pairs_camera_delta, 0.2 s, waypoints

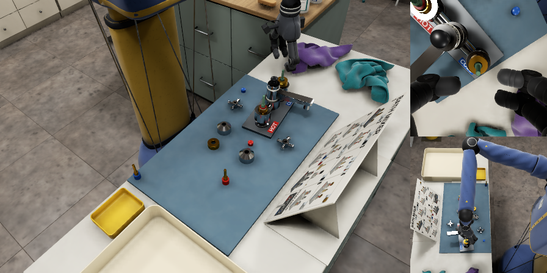R 265 -251 1150, 8 67 74, -20 -72 67, 43, tips 0 -34 159, 15 32 160, -15 32 160. Camera 885, -7 -67 -74

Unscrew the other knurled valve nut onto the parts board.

position x=+2 y=+20 z=+23 rotation rx=+0.0 ry=-0.1 rz=+0.0 grip=-1 thumb thumb_x=+0 thumb_y=+0 thumb_z=+0 index index_x=+0 index_y=+0 index_z=+0 middle middle_x=+0 middle_y=-1 middle_z=+0
